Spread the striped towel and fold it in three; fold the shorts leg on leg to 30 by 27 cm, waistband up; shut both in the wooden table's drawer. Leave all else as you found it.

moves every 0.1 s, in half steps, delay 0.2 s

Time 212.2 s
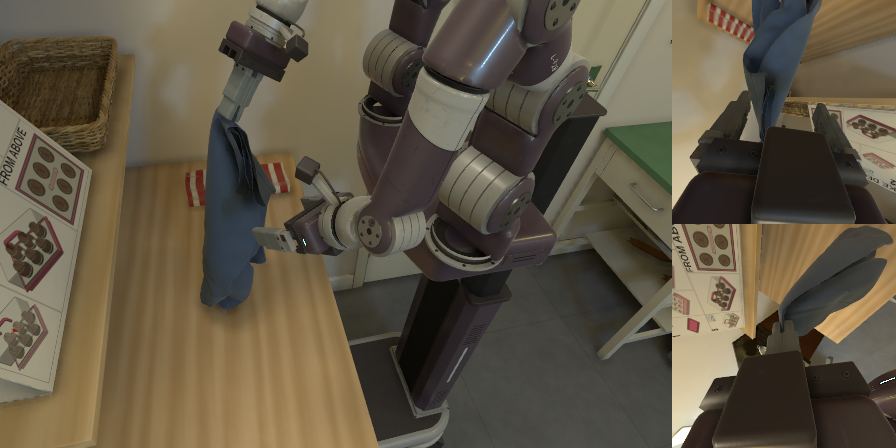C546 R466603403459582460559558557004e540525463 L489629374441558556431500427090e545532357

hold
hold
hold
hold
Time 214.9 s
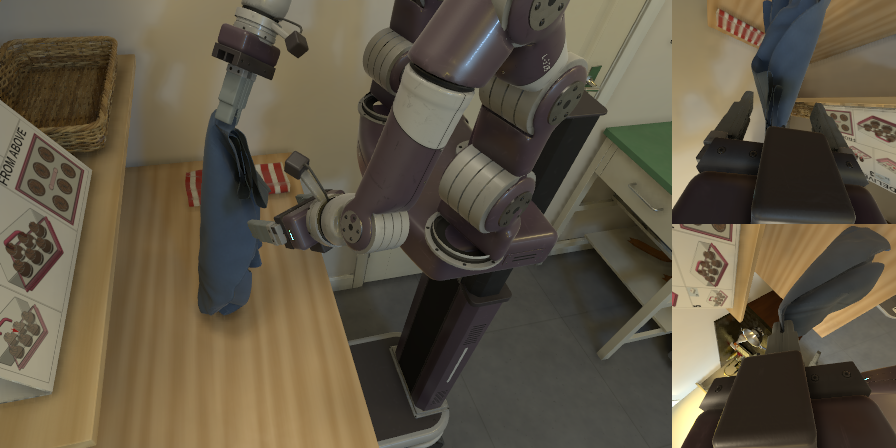C546 R466603400471582451543557570004e537525461 L487628376446559560425500433079e543532357

R500498494500480500500 L496498506500506500500
R500496494500482500500 L496498506498506500495
R502496494500482500500 L496498506498506500500
R502498494500480502500 L496496506500506500500
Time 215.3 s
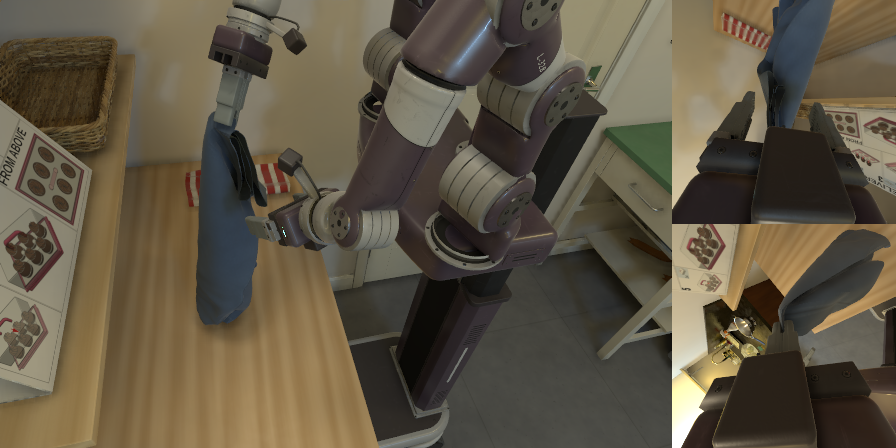C546 R466603398478582447532557575004e534526459 L486628378449560562422500437074e541532357

R502498494500480502500 L496496508500506500500
R502498494500480500500 L496498508498506500496
R502498494500480500500 L496498506498506500500
R502496494498482500500 L496498506500506500500
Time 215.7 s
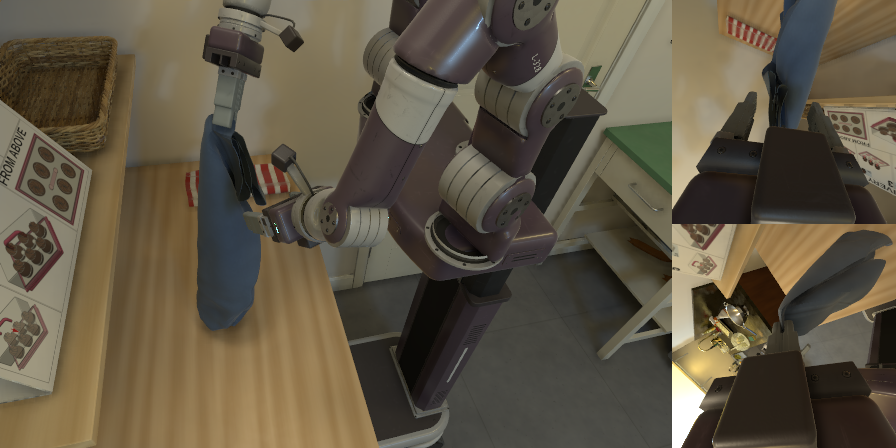C546 R466603397485582445522557579004e531526458 L485628379452560564420500440070e540532357

R502498494498482500500 L496498506500506498500
R502498494500482502500 L496498506500506498496
R502498496500482502500 L498496506498504500500
R504496496500484500500 L500496506498504500500
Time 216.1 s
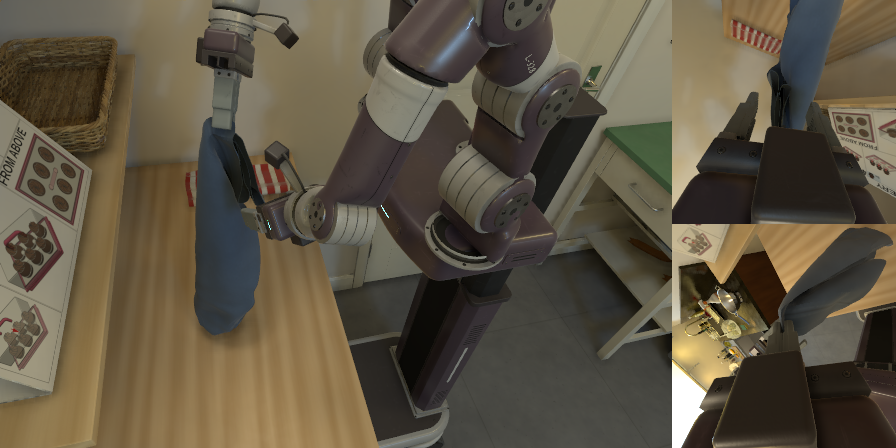C546 R466603395494582443511557581004e527527456 L483628380456561566417500444066e539532357

R504496498500488500500 L500498504500504500500
R502498500500492502500
R502498500 L500498502
hold
